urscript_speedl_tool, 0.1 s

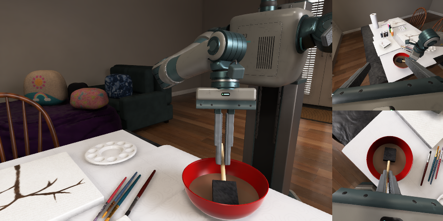R 128 247 459, -3 98 -20, -98 0 17, 8. L 344 -18 375, -72 61 -35, -45 -2 89, 128. Camera 327, -1 27 96, 100 2 0

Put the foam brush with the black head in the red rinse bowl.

speedl(in_tool([0.003, 0.001, 0.012, 0.00, 0.00, 0.00]), a=5) # right
rq_move(255) # right
speedl(in_tool([0.000, 0.000, 0.000, 0.00, 0.00, 0.00]), a=5) # left
rq_move(0) # left
